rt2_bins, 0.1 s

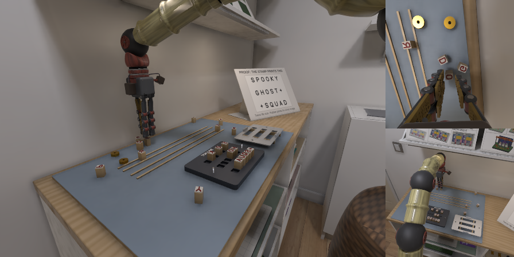R 671 380 69, 0 -1 -100, 96 29 0, 23. Camera 68 533 261, 83 -47 -31, -50 -86 -3

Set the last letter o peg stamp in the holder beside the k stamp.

0 128 128 124 128 128 128 204
